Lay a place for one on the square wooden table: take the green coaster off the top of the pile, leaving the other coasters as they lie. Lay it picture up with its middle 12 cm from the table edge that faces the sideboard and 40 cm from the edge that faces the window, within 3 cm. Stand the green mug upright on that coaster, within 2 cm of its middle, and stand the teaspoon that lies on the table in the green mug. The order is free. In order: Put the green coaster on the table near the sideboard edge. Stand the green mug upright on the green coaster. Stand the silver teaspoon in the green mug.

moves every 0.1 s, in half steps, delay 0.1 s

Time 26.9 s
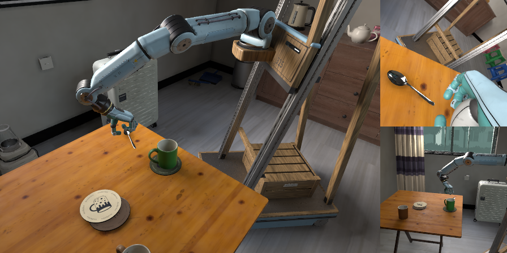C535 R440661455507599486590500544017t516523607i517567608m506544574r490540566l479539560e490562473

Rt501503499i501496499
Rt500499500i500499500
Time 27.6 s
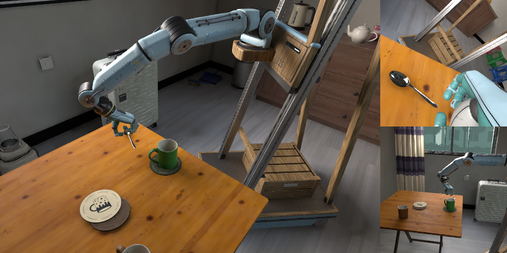C535 R441665457507599486589500546013t517527606i518566608m506544574r490540566l479539560e490563472

R521558524
R512546515
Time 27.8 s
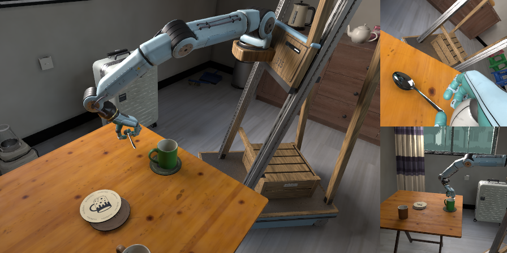C535 R444672460508599487588500548013t517527606i518566608m506544574r490540566l479539560e492566471

R507540507500498500500
R502530504
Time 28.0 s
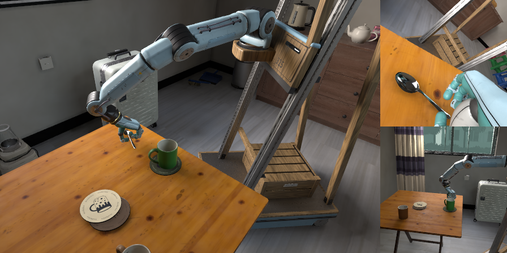C535 R445676461508599487587500549013t517527606i518566608m506544574r490540566l479539560e492569470

R502518502
hold
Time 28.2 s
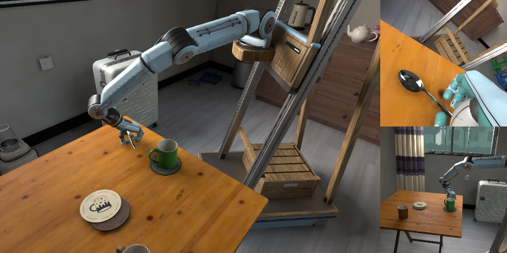C535 R445679462508599487587500550013t517527606i518566608m506544574r490540566l479539560e492572471

hold
Rt500501500i500499500
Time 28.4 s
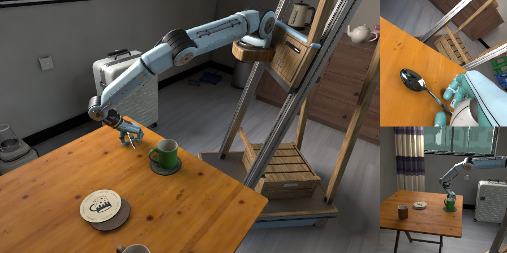C535 R445680462508599487587500550013t517527606i518566607m506544574r490540566l479539560e492573471

Rt500505500i500495500
hold
hold
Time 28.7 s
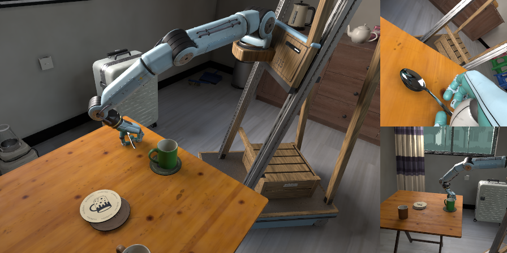C535 R445680462508599487587500550009t517530607i518564607m506544574r490540566l479539560e492573471

Ri500496501
Rt500501500i500496501
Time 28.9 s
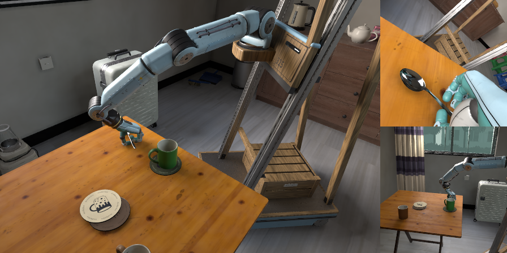C535 R445680462508599487587500550006t517532606i518562607m506544574r490540566l479539560e492573471

Rt500502500i500496501
Rt500503500i500495500
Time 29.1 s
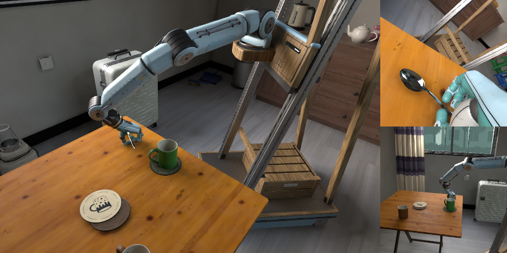C535 R445680462508599487587500550004t517533607i518560608m506544574r490540566l479539560e492573471

Rt500503500i500495500
Rt500503500i500495500
